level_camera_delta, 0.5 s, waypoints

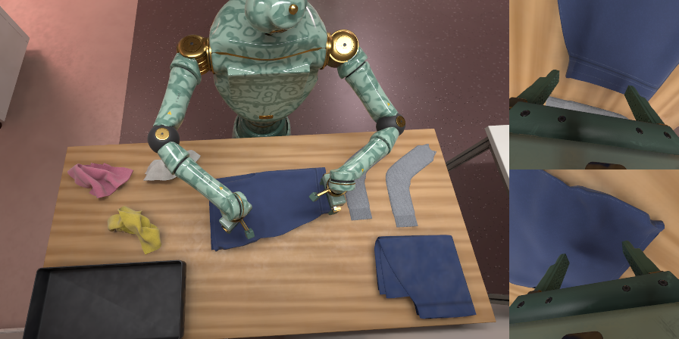R -65 1036 204, 0 100 -1, -68 -1 -73, 89. L 271 1046 293, 1 100 0, -19 0 98, 109. Base. Camera 1108, 0 93 36, 100 0 0

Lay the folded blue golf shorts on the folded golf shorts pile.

R534501490497524499500 L449494528500462500487
